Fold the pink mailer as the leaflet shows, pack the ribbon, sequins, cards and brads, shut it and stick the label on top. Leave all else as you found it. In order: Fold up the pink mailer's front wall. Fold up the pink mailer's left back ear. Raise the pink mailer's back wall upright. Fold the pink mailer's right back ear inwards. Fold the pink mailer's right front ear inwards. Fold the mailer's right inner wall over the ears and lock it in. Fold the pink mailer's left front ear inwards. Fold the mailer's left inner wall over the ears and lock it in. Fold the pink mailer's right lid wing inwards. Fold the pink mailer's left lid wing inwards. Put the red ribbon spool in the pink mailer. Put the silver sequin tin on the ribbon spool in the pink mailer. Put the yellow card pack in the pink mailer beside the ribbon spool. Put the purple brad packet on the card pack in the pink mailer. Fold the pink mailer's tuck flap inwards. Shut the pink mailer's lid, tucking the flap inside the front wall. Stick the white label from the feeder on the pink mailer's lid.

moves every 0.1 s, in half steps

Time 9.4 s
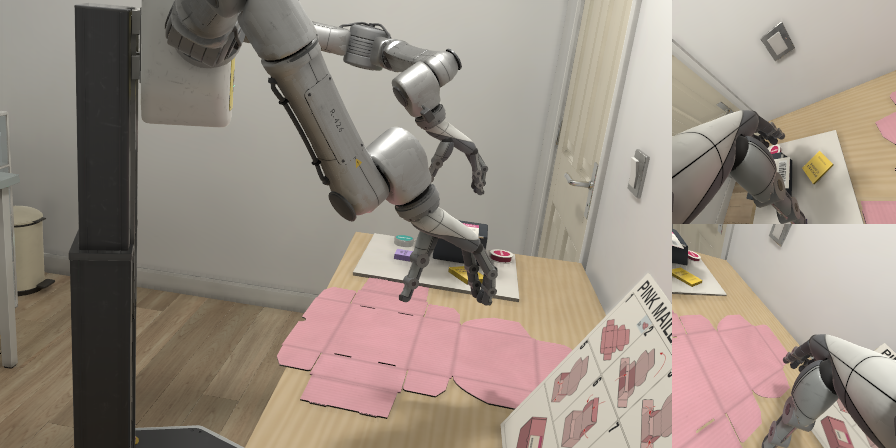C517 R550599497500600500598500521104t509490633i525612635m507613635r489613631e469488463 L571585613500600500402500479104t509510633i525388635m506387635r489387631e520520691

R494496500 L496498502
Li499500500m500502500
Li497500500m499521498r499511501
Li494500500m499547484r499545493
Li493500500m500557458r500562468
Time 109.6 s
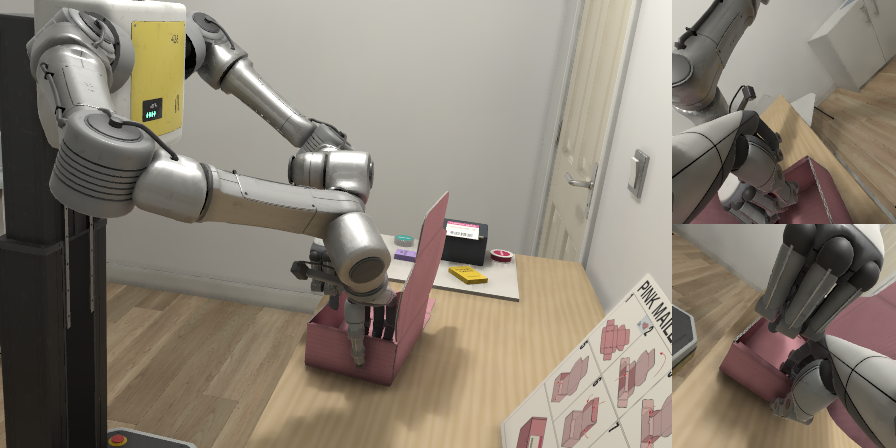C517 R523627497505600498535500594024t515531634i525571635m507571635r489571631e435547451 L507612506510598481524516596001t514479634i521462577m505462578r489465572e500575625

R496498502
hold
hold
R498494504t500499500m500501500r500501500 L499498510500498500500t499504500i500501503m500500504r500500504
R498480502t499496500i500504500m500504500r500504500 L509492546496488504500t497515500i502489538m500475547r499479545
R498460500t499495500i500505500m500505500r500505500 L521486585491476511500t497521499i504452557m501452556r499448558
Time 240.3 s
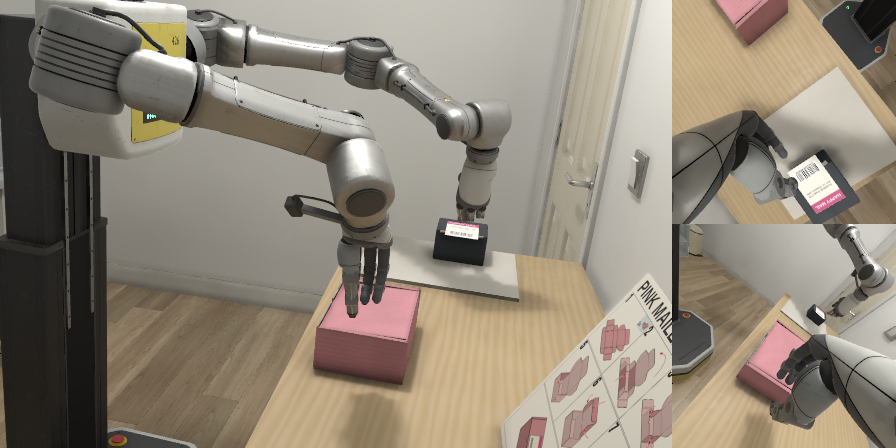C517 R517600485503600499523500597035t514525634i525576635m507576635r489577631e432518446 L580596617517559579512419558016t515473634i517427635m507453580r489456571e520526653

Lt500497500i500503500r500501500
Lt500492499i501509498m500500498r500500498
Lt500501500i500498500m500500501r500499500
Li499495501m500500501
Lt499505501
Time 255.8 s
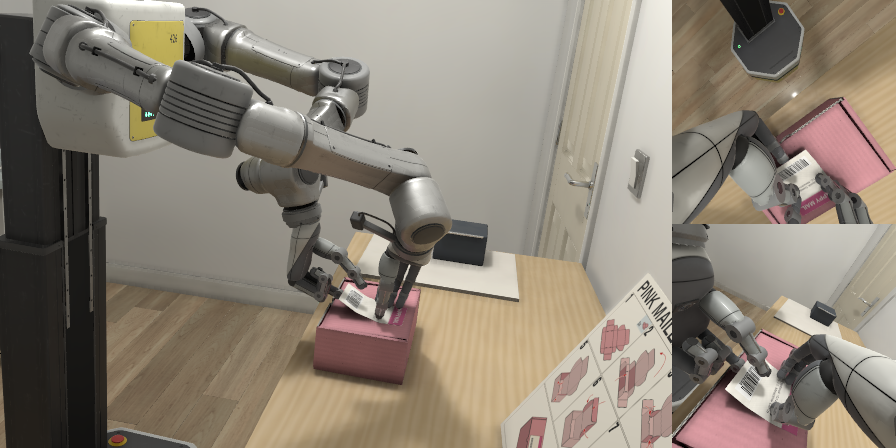C517 R530615520482598506524499597035t514525634i525577635m507576635r489577631e462532465 L515614522581557483556418488018t513483634i518445636m507451568r489454560e507537604

L482500505
L478498505
L482496505t500501500
Rr499505503 L482496505
L480494505
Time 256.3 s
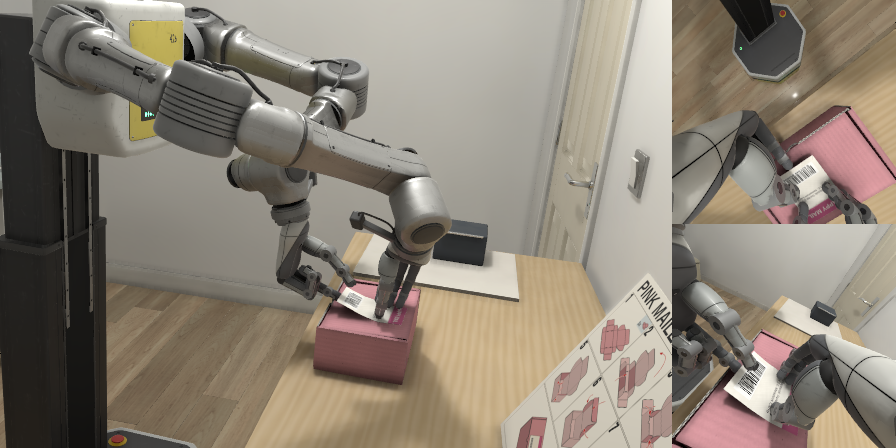C517 R530615520482598506524499597035t514525634i525576635m506576635r489577631e462532465 L510614523581557483556418488018t513483634i518447635m507451568r489454560e507537604

Rm499508503 L476492507
L478492507
L488496505
hold
hold
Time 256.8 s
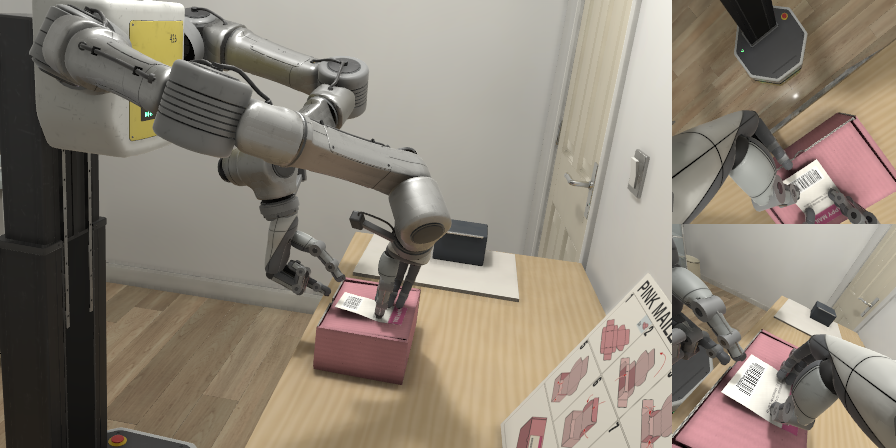C517 R530615520482598505524499597035t514525634i525576635m506576635r488577632e462532465 L506612524581557483556418488018t513483634i518447635m507451568r489454560e507536603

hold
Rm500507503r500505502
L489490515
L470472538
R492510502 L464458562
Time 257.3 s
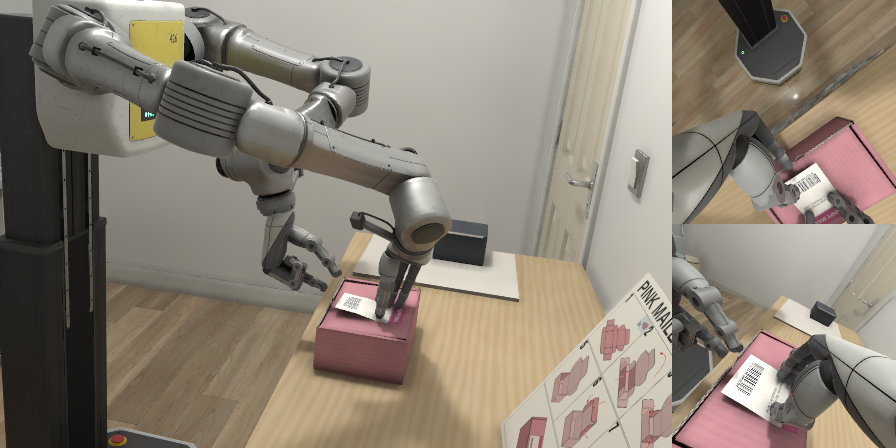C517 R530615520482598506524499597035t514525634i525576635m507576635r489577632e462532465 L504611526580557483556418488018t513483634i518447635m507451568r489454560e508535605

R488486503 L475456582
R474476508r499504501 L487458591
R455476513498500504500m500501500r500499499 L490458595
R441490514498500504500m500495498r500496498e477482479 L486456595
R441506512m500494497r501496498e483488485 L486456595
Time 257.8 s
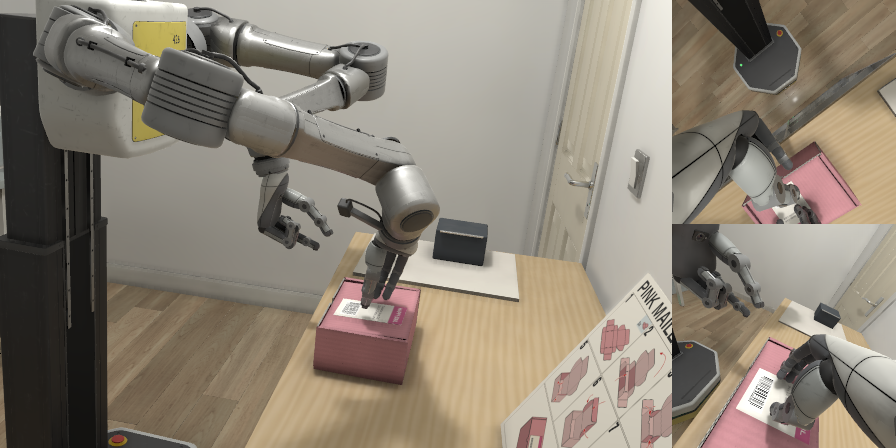C517 R524612521479598504524501597038t514525634i525576635m506582638r488580633e457527461 L499600547580557482556418489018t513483634i518447635m507451568r489454560e516527622

R459516511 L490466575
R482520507r500499500 L498486540
R496520502502500502500
R500520500
R496518500498500494500
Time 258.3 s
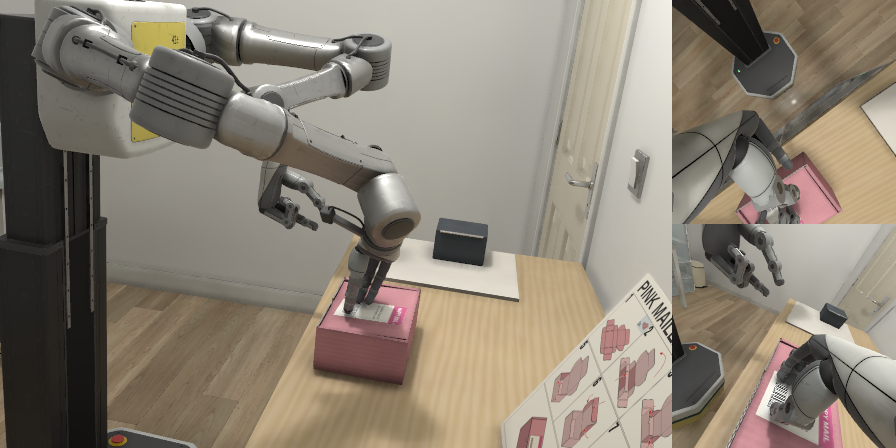C517 R518615523478598505524500597035t514525634i525576635m506576635r489576631e456528460 L498595559580557483556418488018t513483634i518447635m507451568r489454560e518524630

R494518500493500482500m500500501
R492518498490500473500 L500500502
R492516496490500471500t500503500i500498500
R494516498495500476500t500508499i500495499m500500501
R496514498497500488500t501513497i499492498m500498500
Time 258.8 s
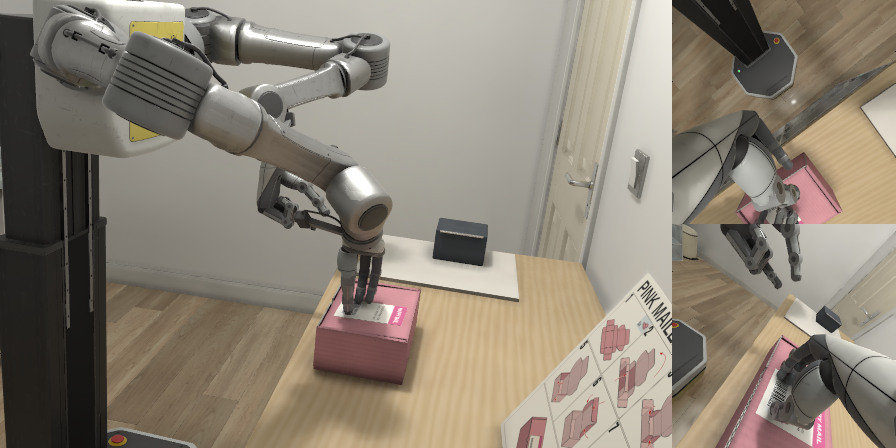C517 R517616523501600500524500597033t515526634i525576635m507575635r489577631e450525455 L497595559580557483556418488018t513483634i518447635m507451568r489454560e518524630

Rt501511498i499494499e504498502
R498514502t500506499i500499500 Le500492500
Rt499499501i500503501m500500501
Rt499497501i500504501
Rt499496501i500505501m500502501
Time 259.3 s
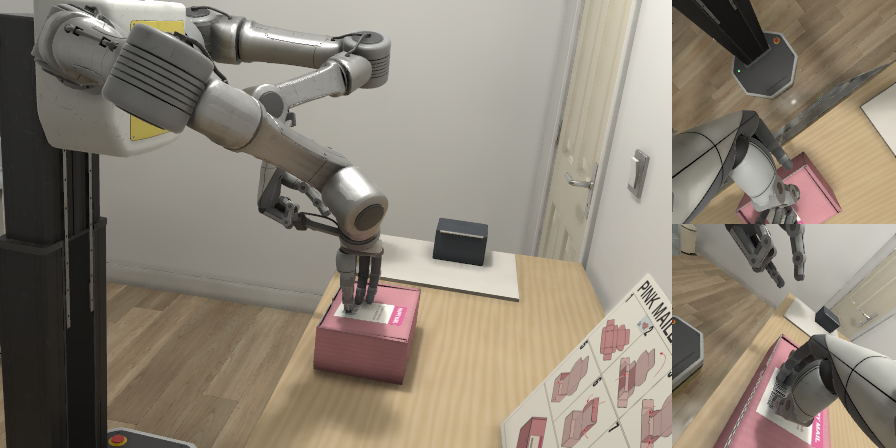C517 R517617522502600500524500597021t516534632i524569634m507573634r489577631e450523455 L498595559580557483556418488018t513483634i518447635m507451568r489454560e518523629

Rt499495501
R498508500t499494501i500505501 Lt503485501i499491501m500501509r500502508
R496484498t498490502i501510502m500506502r500504500 Lt502488501i498480501
R496458494t497481502i501517502m500514502r500512500 Lt501495500i498478500m500500507
R493444480t497480501i500518501m500517501r500515500 Lt499505499i499482499r500501505
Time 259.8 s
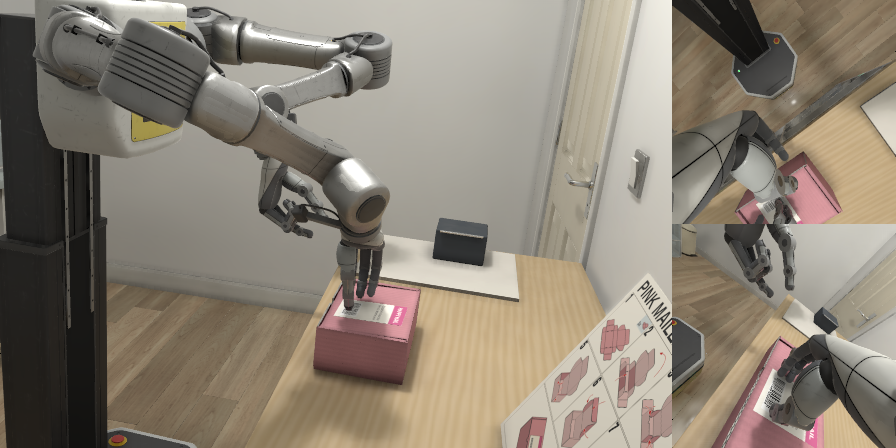C517 R517612521502600499524500597048t513519634i525584636m507584636r489585632e449521455 L498595559580557483556418488018t515473634i517427636m507452577r489456568e518523629

R488446463t498485500i500513500m500513500r500512500 Lt499509500i500487500m500500502
R485458449500500502500 Lt498511500i500489500m500500502
R483466443 Lt499509500i500491500m500501503
R484470441
R486472441
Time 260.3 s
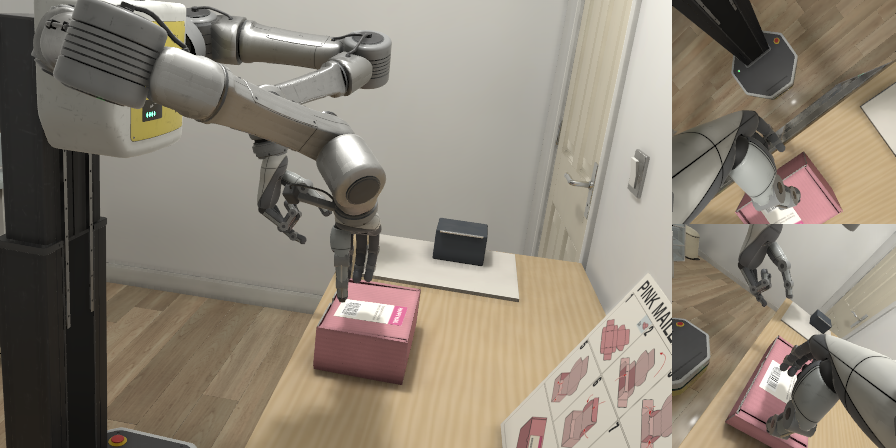C517 R514602508501600500524500597069t512508634i525593636m507594635r489594631e438516449 L498595559580557483556418488037t513486634i516412635m507453580r489457571e518523629

R484472441
R482472441e473486490
R484470441500500502500
R487472447
R490484467
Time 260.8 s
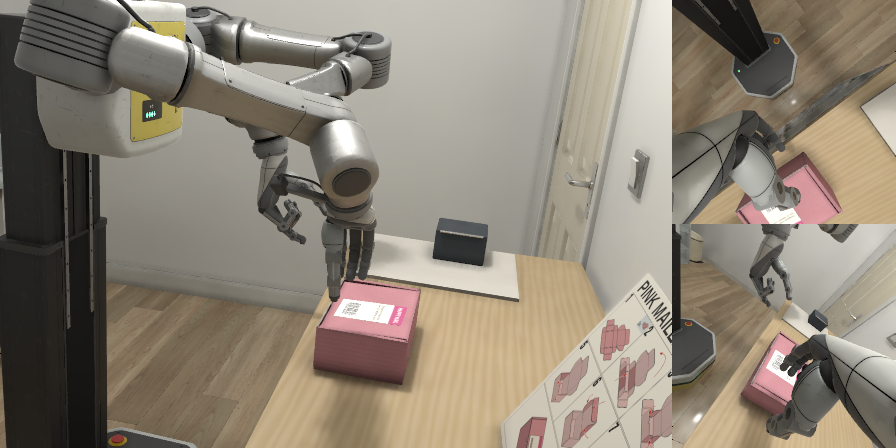C517 R510595491501600500524500597069t512508634i525593636m507594635r489594631e429512446 L498595559580557483556418488038t512486634i516411635m507453580r489457571e518523629

hold
hold
hold
hold
R498496502
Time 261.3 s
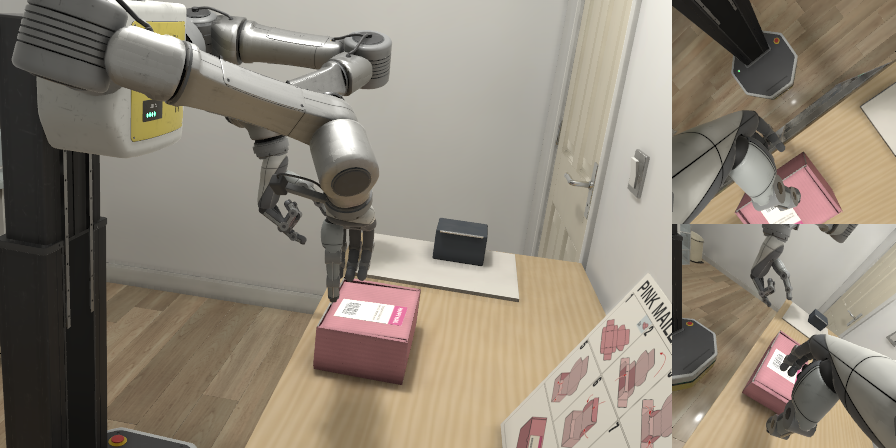C517 R510595491500600500524500597069t512508634i525593636m507594635r489594631e428512445 L498595559580557483556418488038t512486634i516411635m507453580r489457571e518523629

R498496504 L496498502
L496498502
hold
hold
hold
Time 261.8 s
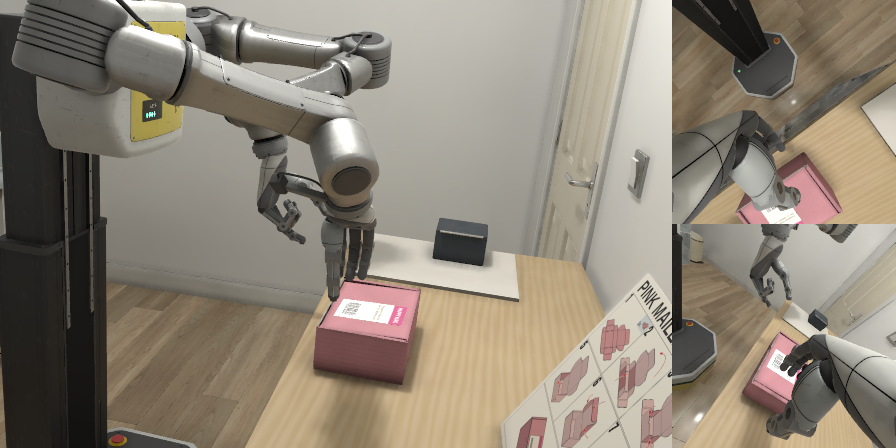C517 R510595491500600500524500597069t512508634i525593636m507594635r489594631e428512445 L497595559580557483556418488038t512486634i516411635m507453580r489457571e518523629

hold
hold
hold
hold
hold
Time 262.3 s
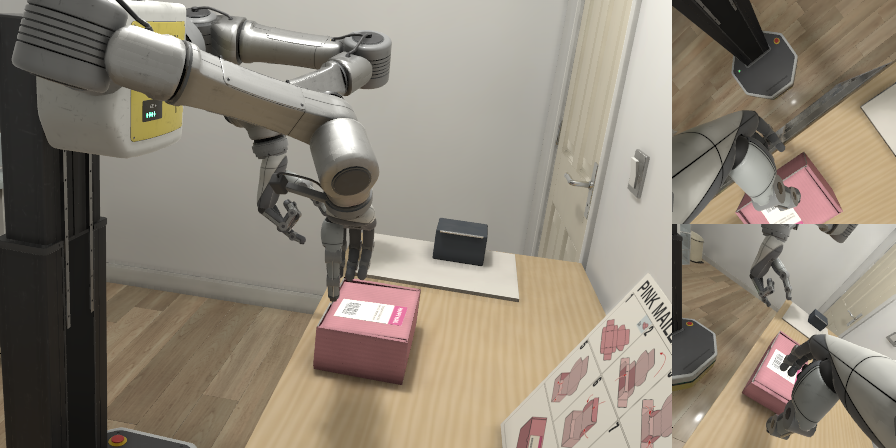C517 R510595491500600500524500597069t512508634i525593636m507594635r489594631e428512445 L497595559580557483556418488038t512486634i516411635m507453580r489457571e518523629

done
